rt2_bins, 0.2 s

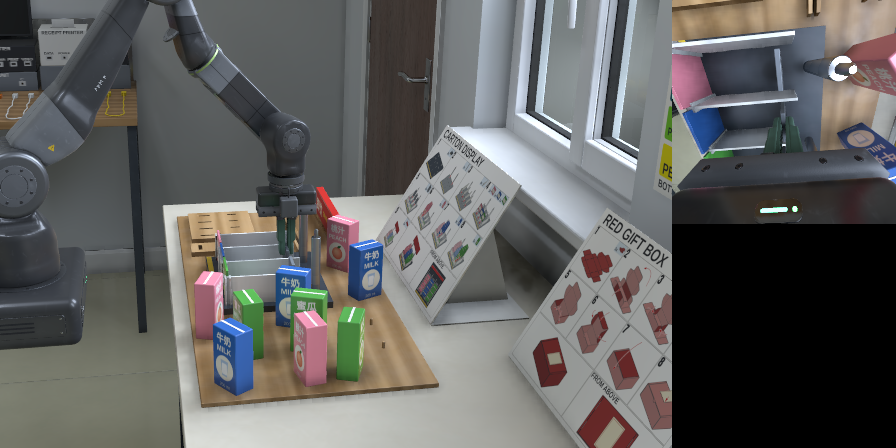R 553 65 887, 0 0 -100, 100 -1 0, 5. Base. Camera 285 -1617 1575, 20 92 -35, 98 -20 2

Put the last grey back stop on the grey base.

0 128 129 127 128 128 128 151 128 128 128
